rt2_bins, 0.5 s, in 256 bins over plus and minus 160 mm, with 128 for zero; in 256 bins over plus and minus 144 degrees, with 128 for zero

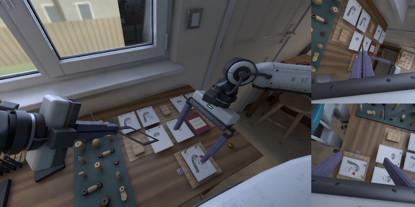R 309 -226 167, -7 39 -92, 99 14 -2, 128. L 389 1 260, 27 -67 -70, 49 -53 69, 2. Base. Camera 145 -31 572, 66 -27 -70, -38 -92 0

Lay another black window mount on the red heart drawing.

0 142 171 160 142 129 132 0 111 56 98 129 122 110 255 128 128 128
